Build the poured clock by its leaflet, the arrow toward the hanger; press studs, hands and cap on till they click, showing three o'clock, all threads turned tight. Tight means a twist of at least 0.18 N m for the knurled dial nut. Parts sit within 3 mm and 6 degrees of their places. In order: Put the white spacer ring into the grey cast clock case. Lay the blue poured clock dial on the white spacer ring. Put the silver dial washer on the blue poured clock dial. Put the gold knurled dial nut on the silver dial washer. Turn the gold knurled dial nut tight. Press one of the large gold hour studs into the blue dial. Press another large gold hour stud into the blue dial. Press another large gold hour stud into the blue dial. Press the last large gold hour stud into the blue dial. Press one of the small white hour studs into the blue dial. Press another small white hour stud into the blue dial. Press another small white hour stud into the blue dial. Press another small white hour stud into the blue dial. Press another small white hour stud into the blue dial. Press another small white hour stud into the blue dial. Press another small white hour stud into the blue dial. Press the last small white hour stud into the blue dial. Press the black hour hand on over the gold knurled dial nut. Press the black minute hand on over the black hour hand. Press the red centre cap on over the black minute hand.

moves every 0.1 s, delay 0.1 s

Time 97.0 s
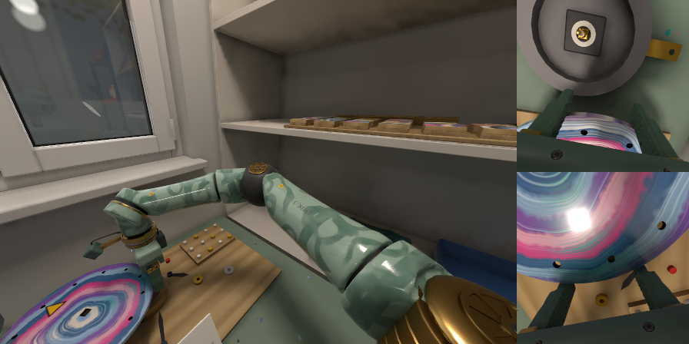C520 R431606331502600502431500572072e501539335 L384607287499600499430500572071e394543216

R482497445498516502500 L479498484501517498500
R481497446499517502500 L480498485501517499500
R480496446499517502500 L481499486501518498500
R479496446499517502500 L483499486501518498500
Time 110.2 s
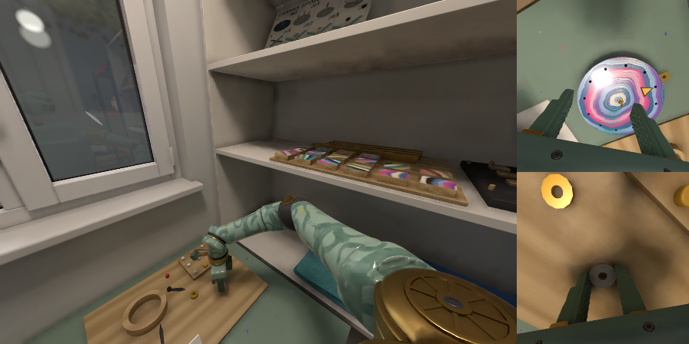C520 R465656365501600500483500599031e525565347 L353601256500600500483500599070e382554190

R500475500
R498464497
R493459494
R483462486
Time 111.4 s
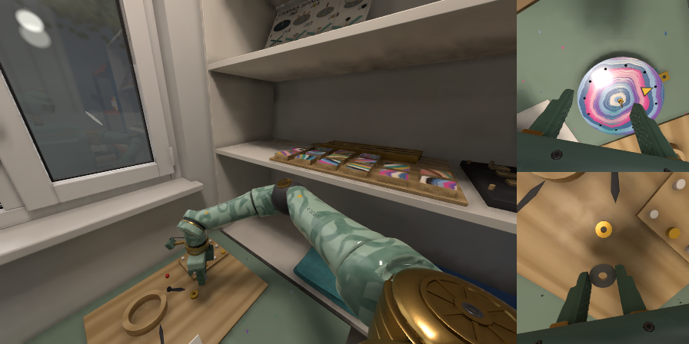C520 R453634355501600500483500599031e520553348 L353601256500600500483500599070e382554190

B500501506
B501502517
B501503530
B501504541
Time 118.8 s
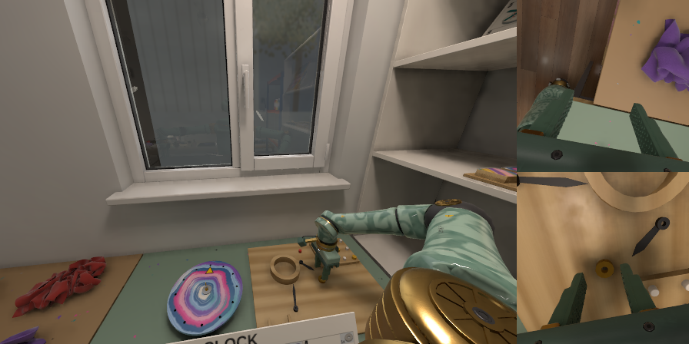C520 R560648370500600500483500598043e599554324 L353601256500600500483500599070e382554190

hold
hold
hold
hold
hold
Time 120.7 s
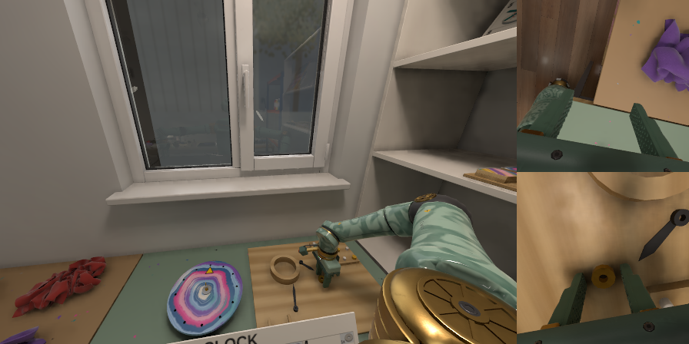C520 R561657370501600500483500599040e595554328 L353601256500600500483500599070e382554190

R500500500
hold
hold
hold
R500489500e506495497
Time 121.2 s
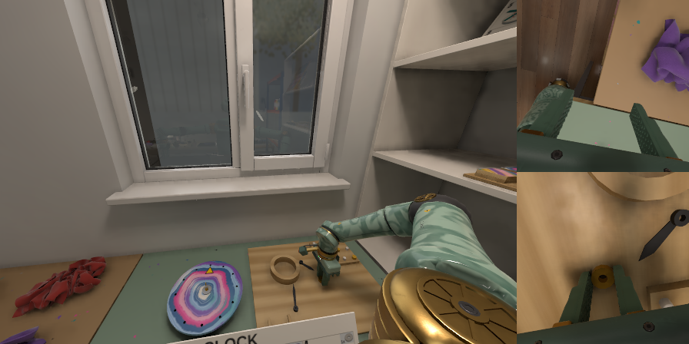C520 R561657371501600500483500599027e595554328 L353601256500600500483500599070e382554190

R499477500
R495466498500497500500
R487461497500491500500
R471464495499479500500
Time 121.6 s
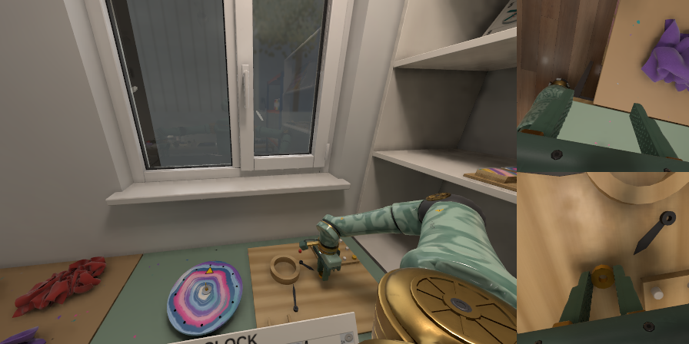C520 R559646370500600501480499598027e600551323 L353601256500600500483500599070e382554190

R455472494499468500500
R444483492500463500500
R440491491500463500500
R440497491499464500500
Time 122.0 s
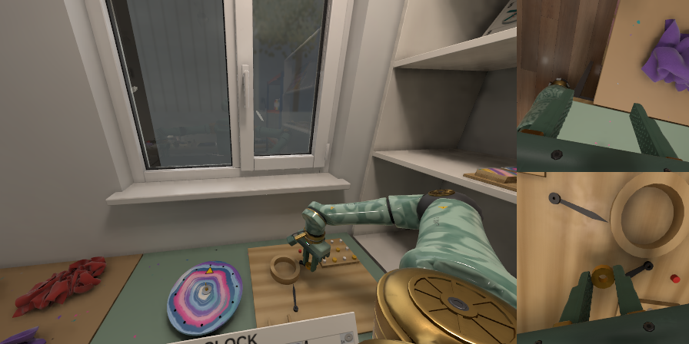C520 R540636367500600501438500578027e593551330 L353601256500600500483500599070e382554190

R440499491500465500500
R439500491500464500500
R440499491500464500500e456503525
R440499491500464501500e451500523
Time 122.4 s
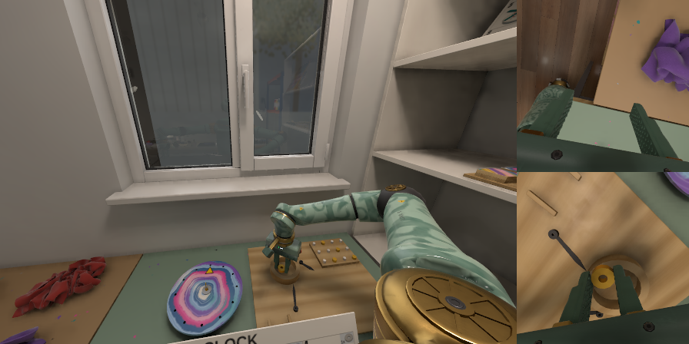C520 R514635364501600500406501535027e575554342 L353601256500600500483500599070e382554190

R440499492500464501500e450501519
R440499491500464501500
R441500491500464500500
R440499492501464501500
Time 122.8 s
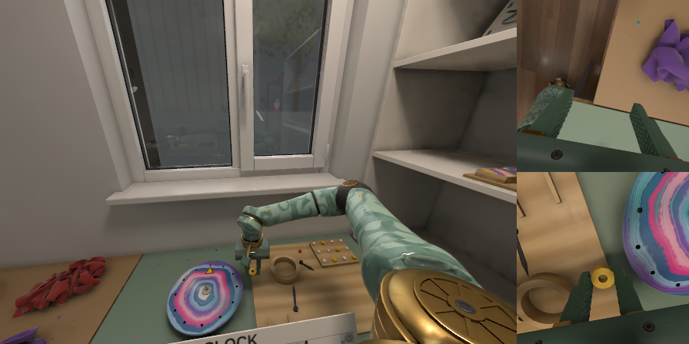C520 R489635360500600500402500483027e552555349 L353602256500600500483500599070e382554190

R440500491501466501500
R445502491500473501500
R451503492500482501500
R462504495501491501500
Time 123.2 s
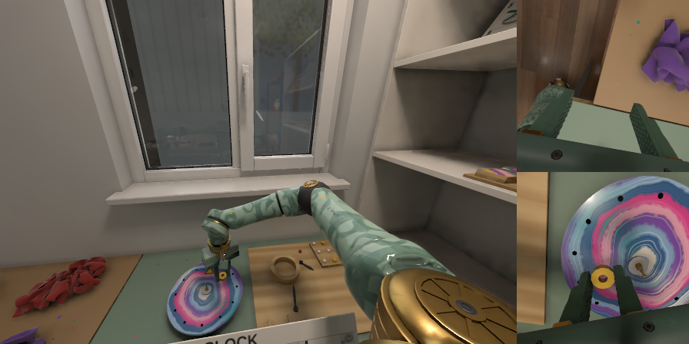C520 R464636357500600500419500441027e530556349 L353602256500600500483500599070e383554190

R475503497
R488502498500500500500
hold
hold
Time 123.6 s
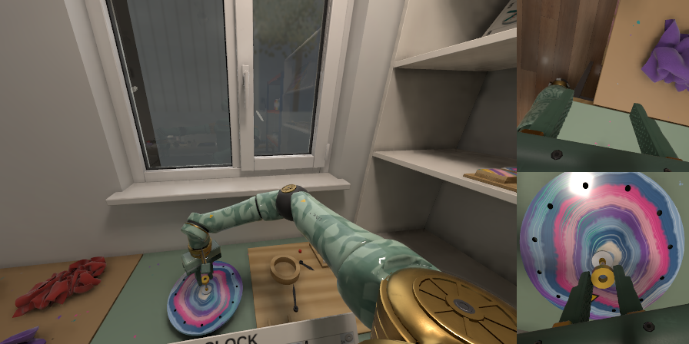C520 R455637355500600500422500437027e523557348 L353602256500600500483500599070e383554190

hold
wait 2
R501499500
R502499500
hold
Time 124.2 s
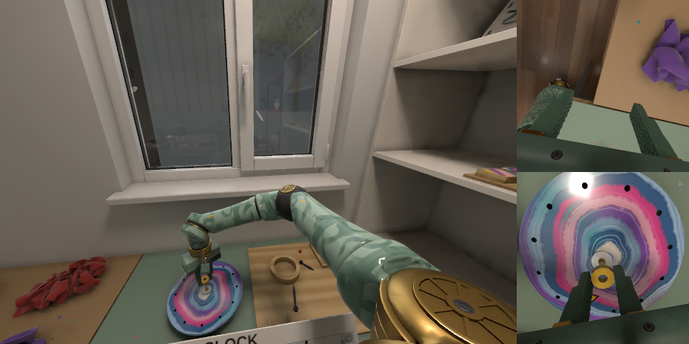C520 R455637355500600500422500437027e523557348 L353602256500600500483500599070e383554190

hold
hold
R501503500
R501507500
R501511499
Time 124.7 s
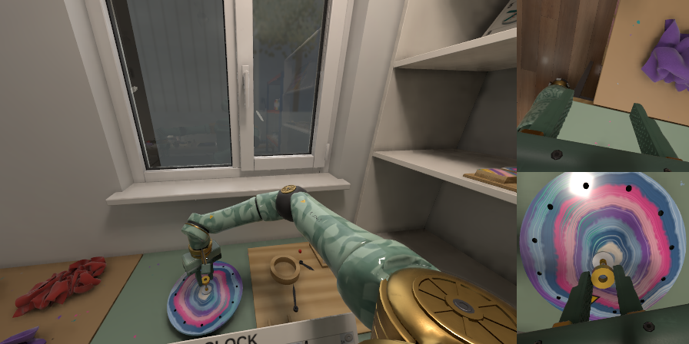C520 R455638356500600500422500438027e523558348 L353602256500600500483500599070e382554190

R500512500500500499500
R500512500496500496500
R500511501493500494500
R499508500494500495500
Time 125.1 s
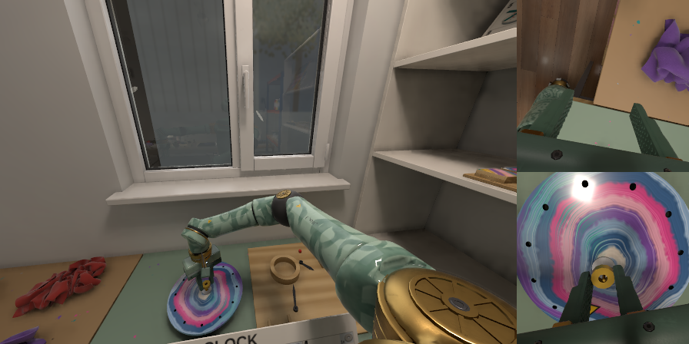C520 R455644356505600494422500438027e518562346 L353602256500600500483500599070e382554190

R500504500496500497500
R501502499
R502500499
R502500498
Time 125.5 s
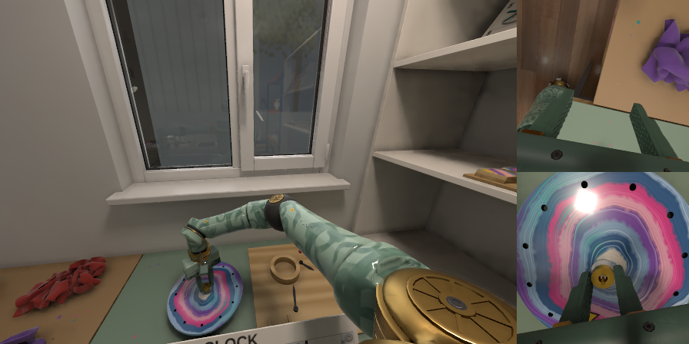C520 R455646356508599491422500437027e516563345 L353602256500600500483500599070e383554190

hold
R502500499503500502500
R501501499506500505500
R501501499506500505500
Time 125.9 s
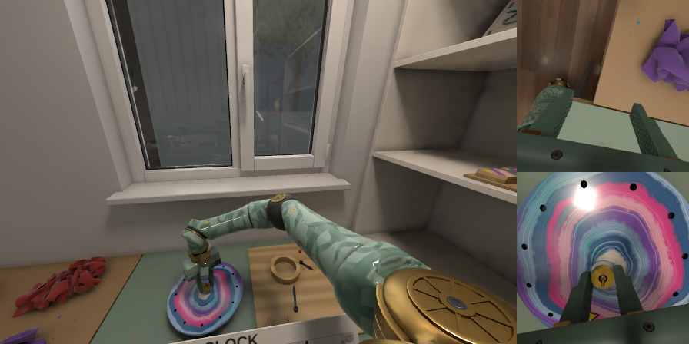C520 R455646355505600494422500437027e517563346 L353602256500600500483500599070e383554190

R501501500505500504500
hold
hold
hold
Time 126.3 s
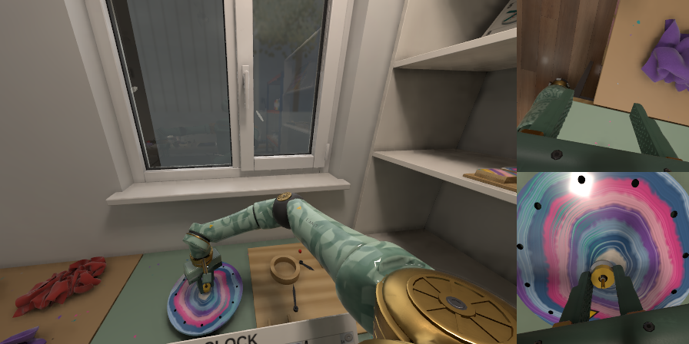C520 R455646356500600500422500437027e521562347 L353602256500600500483500599070e383554190

R501500500500525500500
R501500500500549500500
R501500500500559500500
R502501500500560500500
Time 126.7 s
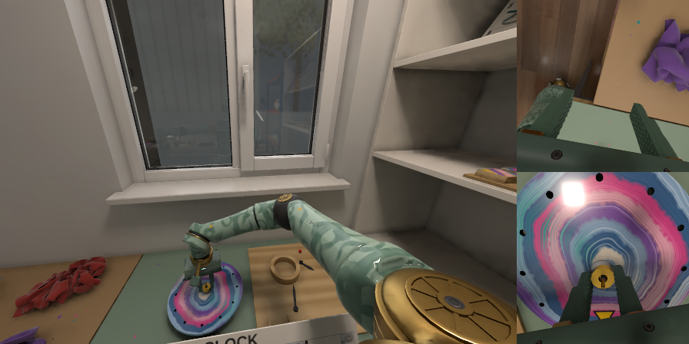C520 R455646356500600500402500478027e522563347 L353602256500600500483500599070e383554190

R502501500500560500500
R502501500500560500500
R502501500500560500500
R502501500500561500500
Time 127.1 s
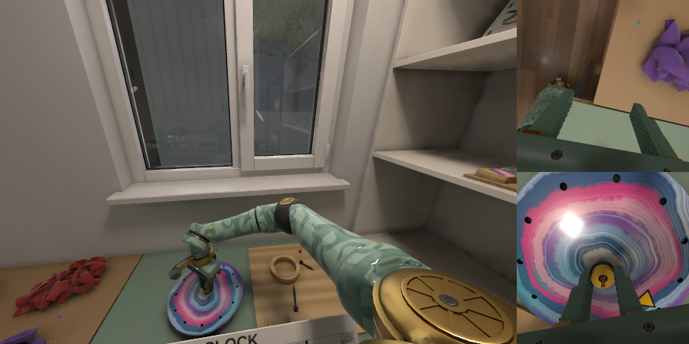C520 R455646356501600500429500571027e523567346 L353602256500600500483500599070e383554190

R502501500500560500500
R503501499500560500500
R503501499500560499500
R503501499500560499500
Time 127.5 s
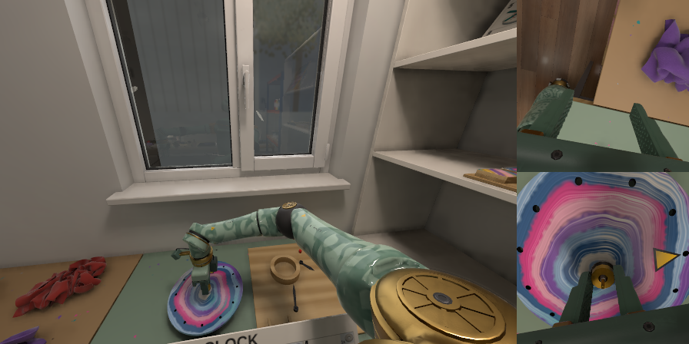C520 R455646356500600500499500600027e524569346 L353602256500600500483500599070e383554190

R503501499500560499500
R503501499500560500500
R503501499500560500500
R503501498499560499500
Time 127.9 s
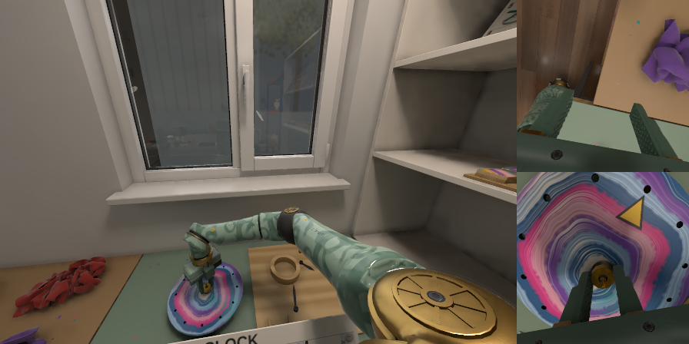C520 R455646356500600500583500555027e525574345 L353602256500600500483500599070e383554190

R503501498499561499500
R503501498499560500500
R502501498500560500500
R502501498500560499500
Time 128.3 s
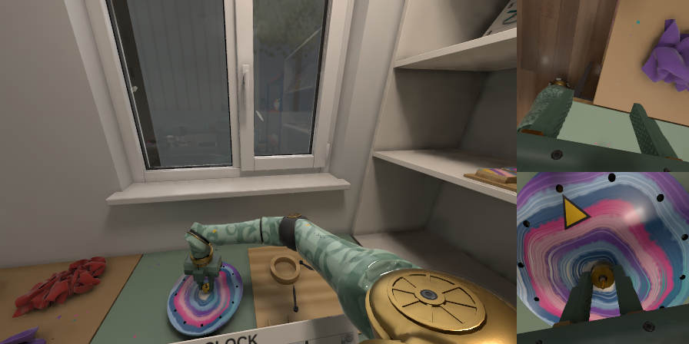C520 R455646356500600500595500470027e526578343 L353602256500600500483500599070e383554190

R502501498499560499500
R502501498499560500500
R502501498500560500500
R502501499500560500500e500508497
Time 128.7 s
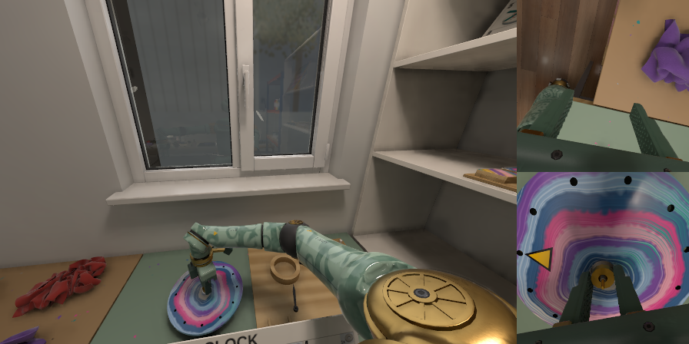C520 R455646356500600500547500412027e526581342 L353602256500600500483500599070e383554190

R502501499499560500500
R502501499499556500500
R502501499500536500500
hold
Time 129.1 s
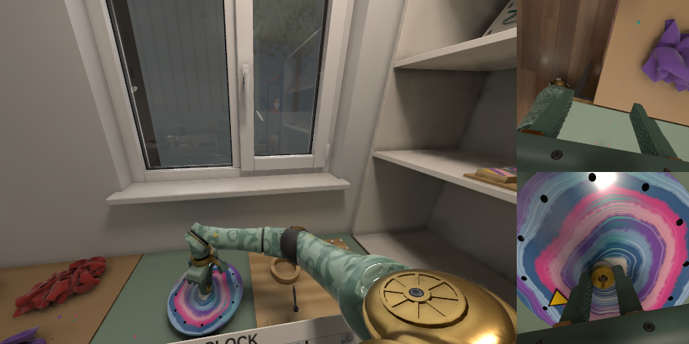C520 R455646356499600501464500407027e526585340 L353601256500600500483500599070e383554190

hold
R502501499499500499500
hold
hold
